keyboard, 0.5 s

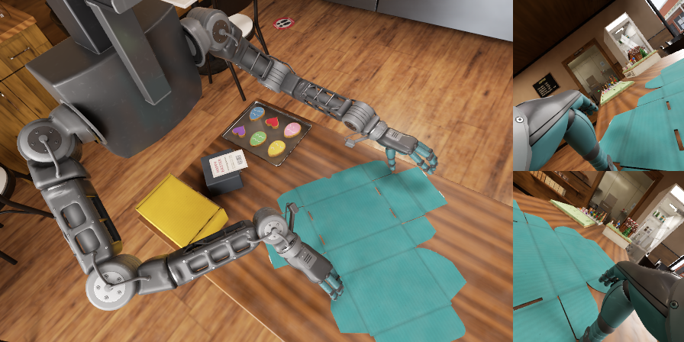R 53 819 213, 12 99 -9, 77 -15 -62, 96, tips 15 -11 123, 21 106 124, 4 106 125, -13 107 122. L 357 793 508, 44 82 -36, -64 57 52, 96, tips 14 12 123, 21 -106 124, 4 -106 125, -13 -107 122. Base. Camera 839, -12 82 56, 99 14 0

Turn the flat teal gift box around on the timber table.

R> d30 s43 L> a71 w32 thumb 0 1 0
